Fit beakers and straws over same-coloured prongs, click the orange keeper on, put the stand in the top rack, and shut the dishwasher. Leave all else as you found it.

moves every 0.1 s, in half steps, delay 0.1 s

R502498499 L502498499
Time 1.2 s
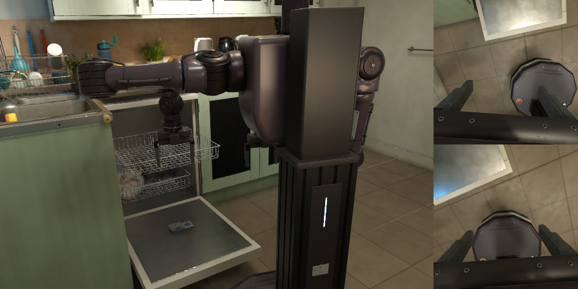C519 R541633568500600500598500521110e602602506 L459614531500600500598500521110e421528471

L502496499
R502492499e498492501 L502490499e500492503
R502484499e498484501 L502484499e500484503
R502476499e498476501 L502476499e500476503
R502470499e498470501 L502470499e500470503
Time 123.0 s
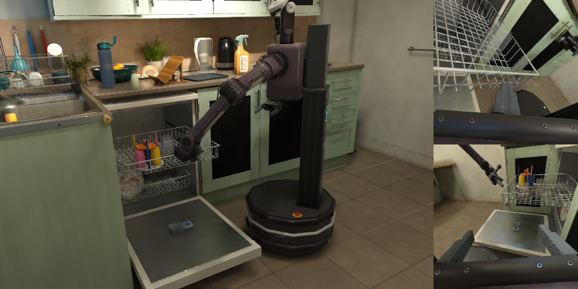C519 R567628762434526430427500569110e649536814 L469652653522534591586450498000e514564594

hold
hold
hold
hold
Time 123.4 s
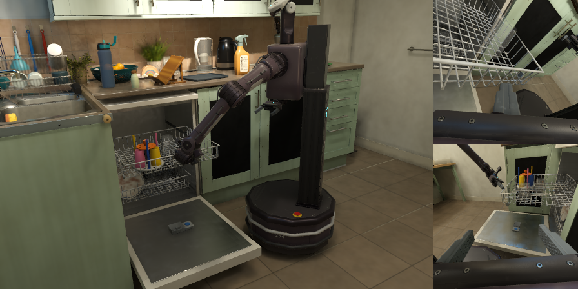C519 R567628762434526430427500569110e649536814 L469653653522535591587450499000e514564595

L501498502
L500498503
hold
L500498500
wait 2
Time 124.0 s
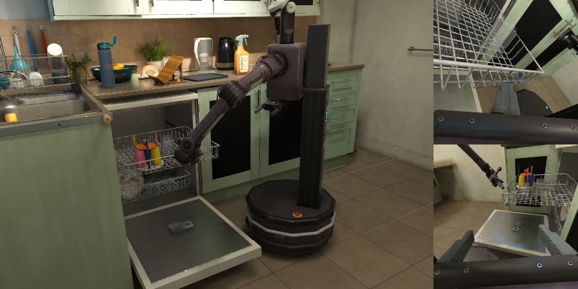C519 R567628762434526430427500569110e649536814 L469653653522535591587450499000e514564595

L494498515
L483498533498498501500
L471498557498492504500
L461500575496484508500e492504509
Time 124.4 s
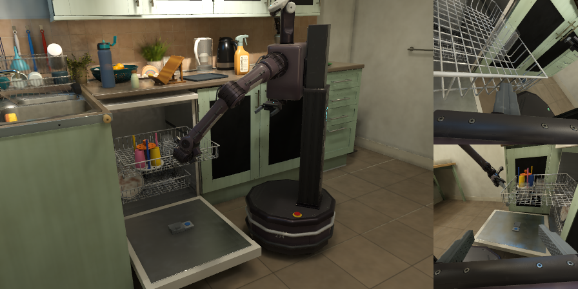C519 R567628762434526430427500569110e649536814 L465653660519536591587451502000e513565596

L454500591496478511500
L452498592494474512500
L452498592494474512500
L454498591495474514500
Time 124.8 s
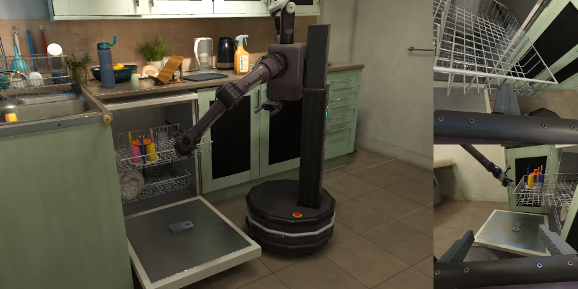C519 R567628762434526430427500569110e649536814 L454653680499541591589459520000e511567598

L454498591495474514500
L454498591494474512500
L452498592493476513500e476522541
L452498589494476515500e474524548
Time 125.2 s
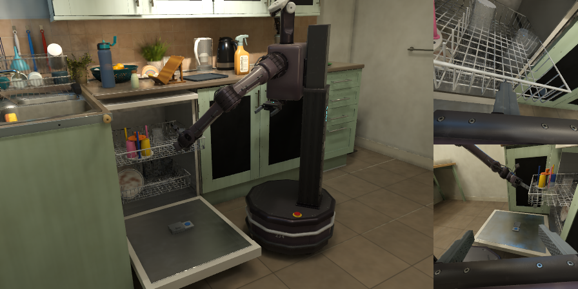C519 R567628762434526430427500569110e649536814 L443654700477544587587469539000e507571605

L452498589495474514500e476528554
L452498589494474512500
L452498589494476512500
L452498589495476514500
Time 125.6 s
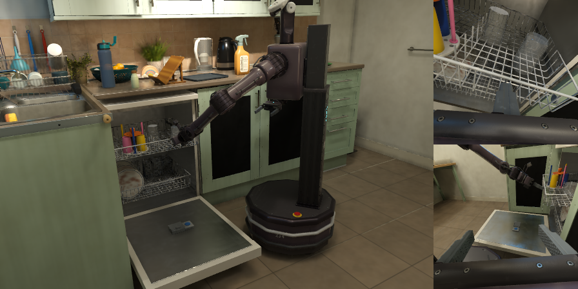C519 R567628762434526430427500569110e649536814 L432653720456545578580479557000e502578618

L454498588494474515500
L456498587493474513500
L456496587494476512500
L456496584494476512500e496522614
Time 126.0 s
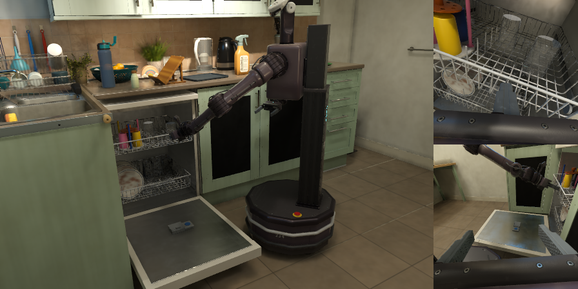C519 R567628762434526430427500569110e649536814 L422653739437543565568490572000e500585638

L463498571496480511500e502514604
L474498552497486510500e507510585
L485498524
L496498505
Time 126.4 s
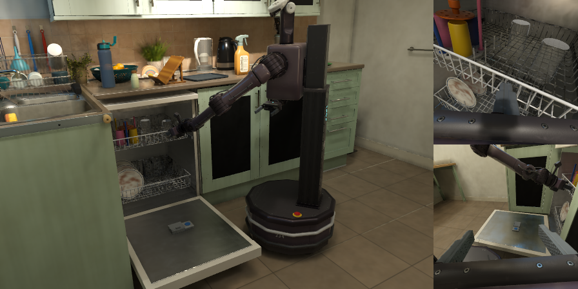C519 R567628762434526430427500569110e649536813 L416653751428540557560496580000e501587654

L499500498500500500510
L500500503500500500505
hold
L504498502
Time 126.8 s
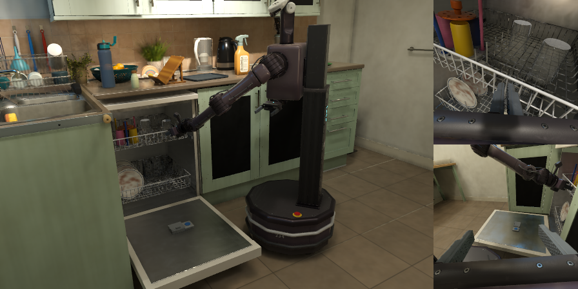C519 R567628762434526430427500569110e649536813 L415653750428540556560496580010e501587654

hold
L503498500
L504498492
L515498473
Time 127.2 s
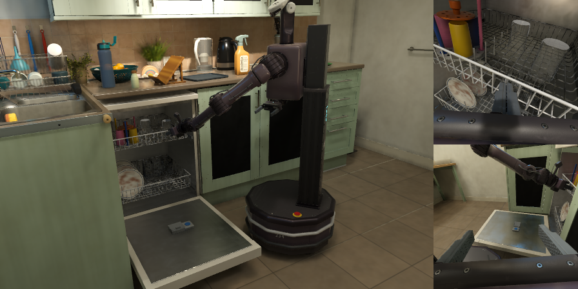C519 R567628762434526430427500569110e649536813 L417653750428540557560496580000e501587654

L528500448
L541500426
L549500412500502500500
L555502410499502498500e508482406
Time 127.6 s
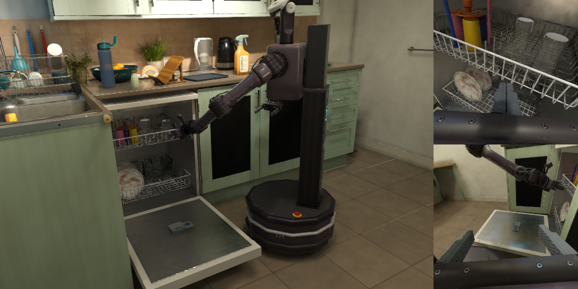C519 R567628762434526430427500569110e649536813 L426653733428541557561496579000e502587635

L556504412499502498500e512476413
L557506413498504497500
L558508415498506497500
L561508415498506497500
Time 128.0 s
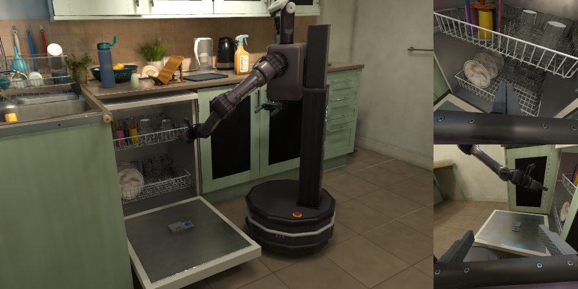C519 R567628762434526430427500569110e649536813 L440655714431544558563496578000e506581616

L562510417496506495500
L564512419496506495500e527466439
L566514419496508495500e526464445
L565512420495508494500
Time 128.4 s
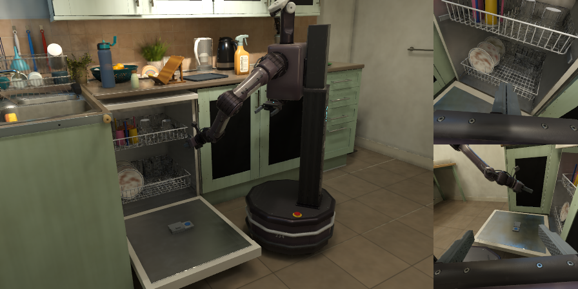C519 R567628762434526430427500569110e649536814 L452657698435548560566496575000e512574601

L568514421495508494500
L568514421495508494500
L568514421494510495500
L566514422494510495500
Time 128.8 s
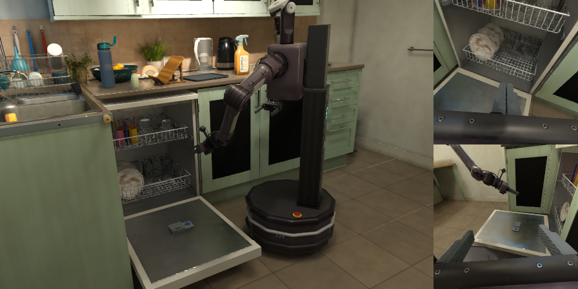C519 R567628762434526430427500569110e649537813 L467660680442554561571496571000e520565590

L567514423495508494500
L568514421495508494500
L568514421495508494500
L568516421495508494500
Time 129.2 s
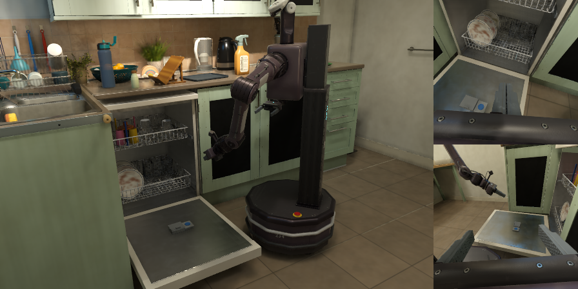C519 R567628762434526430427500569110e649537814 L482664662449559562575495566000e527557584

L568516421495508494500
L568514421495508494500
L568514421495508494500
L568514421494508495500
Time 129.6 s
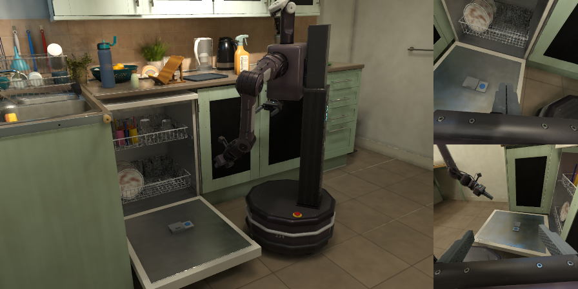C519 R567628762434526430427500569110e649537814 L497667644456564563579494562000e531550580

L568514421494510495500
L568514421495510494500
L569514419495508494500
L568514421495508494500
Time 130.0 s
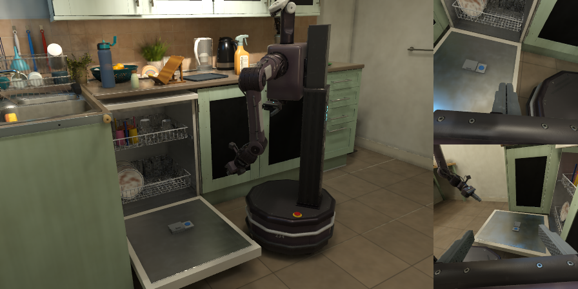C519 R567628762434526430427500569110e649537814 L512670626463569563582493556000e533547579

L568514421495508494500
L568514421495508494500
L568514421494508495500
L569514422494508495500
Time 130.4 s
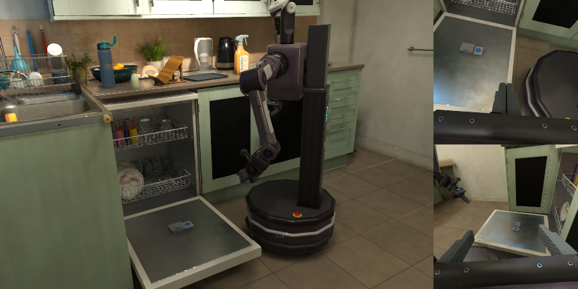C519 R567628762434526430427500569110e649537814 L529674605471573562586491551000e533550579

L566514425495508494500
L554512439495506494500
L539508455496504495500
L520504477
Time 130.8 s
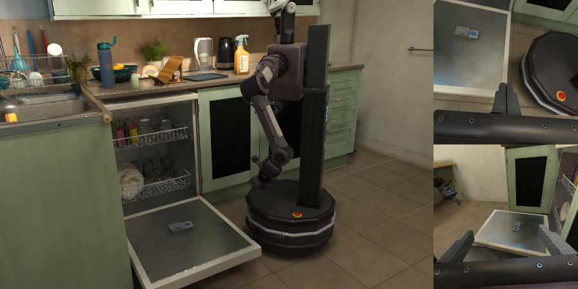C519 R567628762434526430427500569110e649537814 L539676594477576561587489547000e535557580

L506500495
hold
hold
L500500500
R500504500 L500504500
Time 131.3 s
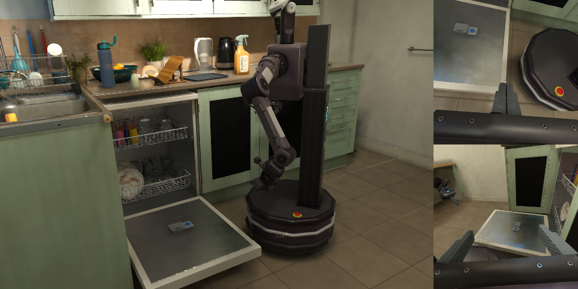C519 R567628762434526430427500569110e649537814 L540676593477576561587489547000e535557580

R500510500e500510500 L500510500e500510500
R501518502e503518498 L500516500e500518500
R503524500e503524498 L500524500e500524500
R501530502e500530500 L500530500e500530500
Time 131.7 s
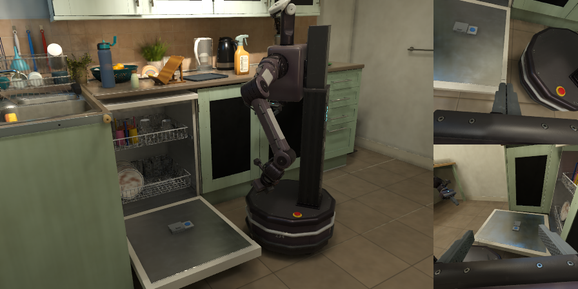C519 R567631762434526430427500569110e649540814 L540679593477576561587489547000e535561580

R500538500e498538501 L503536500e500538500
R500544500e495542504 L503542500e501544502
R501544502e494540505 L500544500e501544502
R501540502e497540502 L500540500e500540500
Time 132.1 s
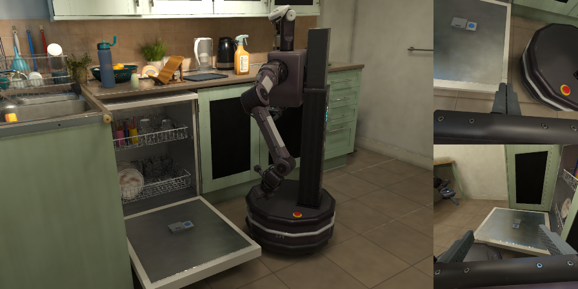C519 R567640762434526430427500569110e648550815 L540688593477576561587489547000e535571580

R502540499e500540500 L501540502e500540500
R500540500e500542500 L500540500e500542500
R500540500e500540500 L500540500e500540500
R500540500e500540500 L500540500e500540500
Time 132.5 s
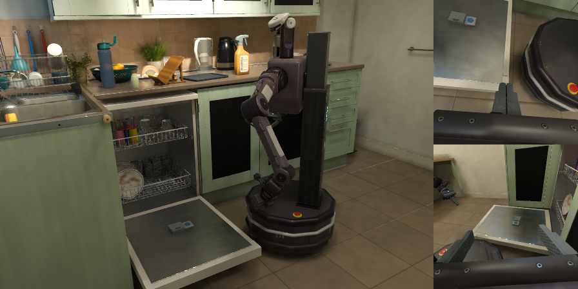C519 R567649762434526430427500569110e647559815 L540698593477576561587489547000e535580580

R501540502e500540500 L503540500e500540500
R501540502e502540499 L501540502e500540500
R502538499e503540498 L500538500e500538500
R502536499e502538499 L500536500e500536500
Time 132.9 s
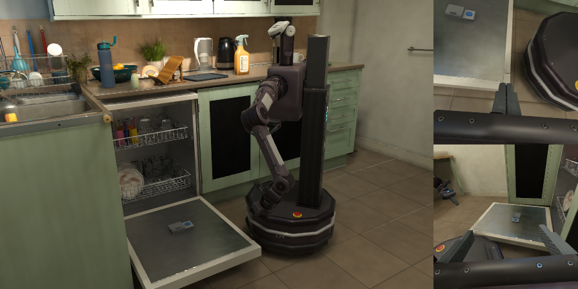C519 R567659762434526430427500569110e648568814 L540707593477576561587489547000e535589580

R501536502e500536500 L500534500e500536500
R501534502e500534500 L500532500e500534500
R500534500e498534501 L500534500e500534500
R500536500e498536501 L502536499e500538500
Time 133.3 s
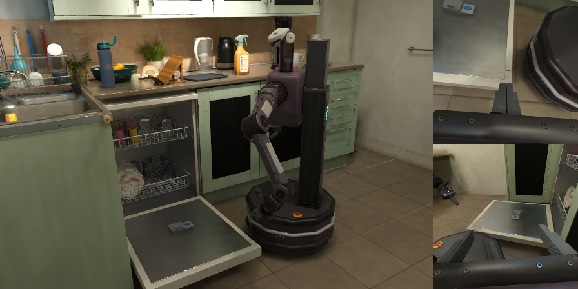C519 R567667762434526430427500569110e647576815 L540715593477576561587489547000e535597580

R500538500e500538500 L500536500e500538500
R502534499e502534499 L500532500e500534500
R502530499e502530499 L503530500e500530500
R501532502e500532500 L501534502e500534500
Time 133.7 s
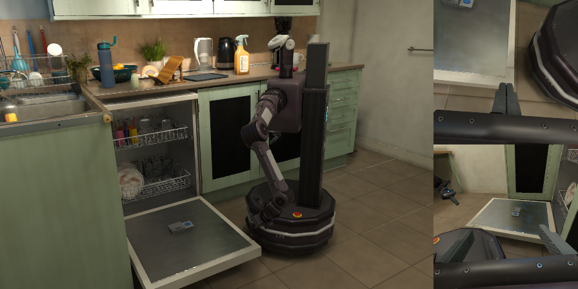C519 R567675761434526430427500569110e648584815 L540723593477576561587489547000e535605580

R501534502e502534499 L500534500e500534500
R500534500e502534499 L500532500e500534500
R500532500e500532500 L500530500e500530500
R500534500e497532502 L500534500e500534500
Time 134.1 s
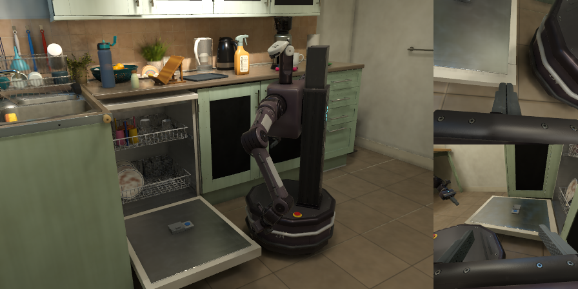C519 R567682762434526430427500569110e648591814 L540730593477576561587489547000e535613580

R500534500e500534500 L502534499e500536500
R500534500e502536499 L501534502e500536500
R501530502e502532499 L500530500e499530498
R503538500e500538500 L500536500e500538500
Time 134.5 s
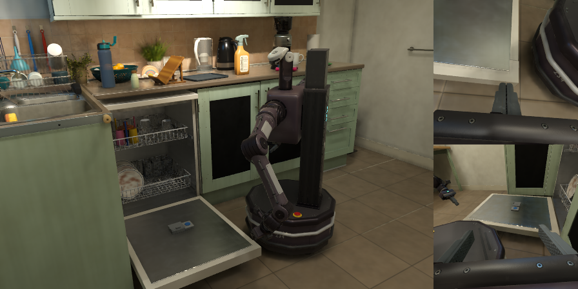C519 R567690762434526430427500569110e648599815 L540738593477576561587489547000e535620580

R502536499e502536499 L500534500e500534500
R500536500e498536501 L500536500e500538500
R500534500e500536500 L500536500e500536500
R500534500e502534499 L501534502e500534500
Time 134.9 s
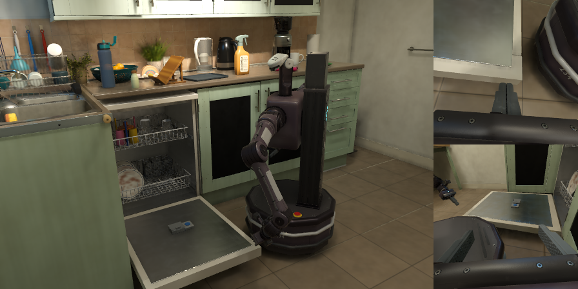C519 R567698762434526430427500569110e648607815 L540746593477576561587489547000e535629580

R501536502e500536500 L502534499e500534500
R501536502e500536500 L500536500e500536500
R500536500e500536500 L500536500e500536500
R500538500e500538500 L500536500e500538500
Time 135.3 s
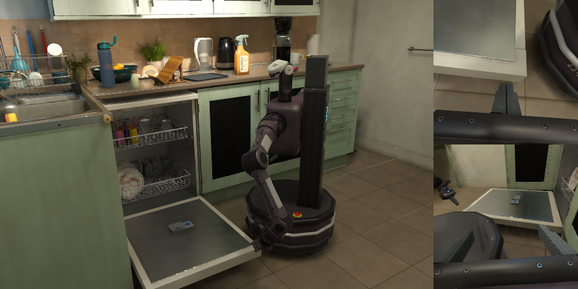C519 R567706762434526430427500569110e648615814 L540754593477576561587489547000e535637580

R500536500e500538500 L500536500e500536500
R500532500e503534498 L500532500e499532498
R502526499e510530493 L500526500e498526497
R501520502e508522494 L500518500
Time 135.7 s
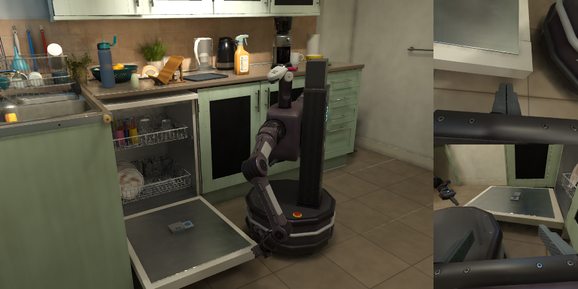C519 R567714762434526430427500569110e649623814 L540762593477576561587489547000e535644580

R501512502e503514498 L502510499
hold
hold
L501502502
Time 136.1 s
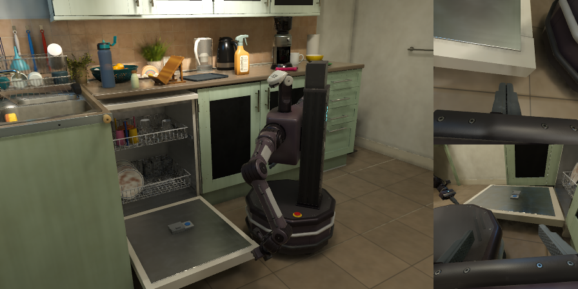C519 R567716762434526430427500569110e649625813 L540764593477576561587489547000e535645580

hold
hold
L498522501
L496546505498500501500
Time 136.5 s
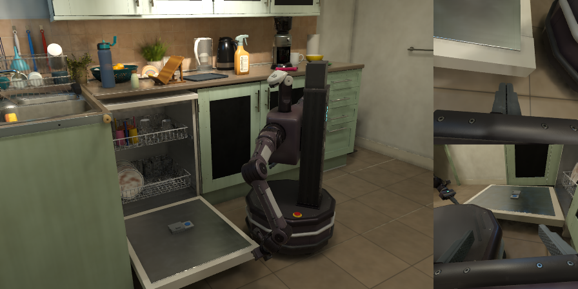C519 R567716762434526430427500569110e649625813 L540766593477576561587489547000e535648580

L493568508
L491580512
L487574523
L478560534
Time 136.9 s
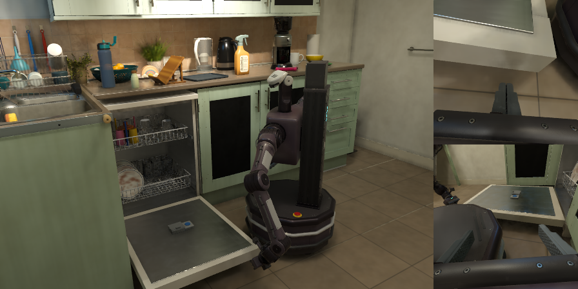C519 R567716762434526430427500569110e649625813 L538782596477576561588489547000e539663584

L476542541498500501500
L476528544
L477518543
L480514536
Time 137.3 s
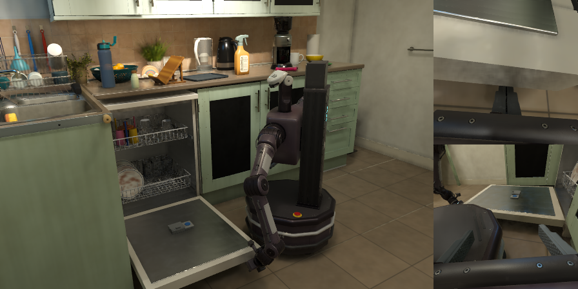C519 R567716762434526430427500569110e649625813 L533790606476576560588490547000e537666587

L489508519
hold
hold
hold
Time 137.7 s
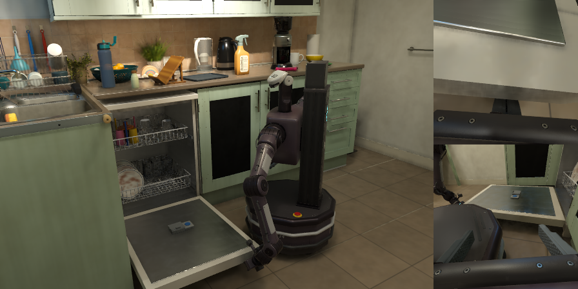C519 R567716762434526430427500569110e649625813 L532790607475576561587490548000e537667587

R500500500 L492484516499502498500
L490460523502504499500e469454489
L488428524508514504500
L489406521516524505500
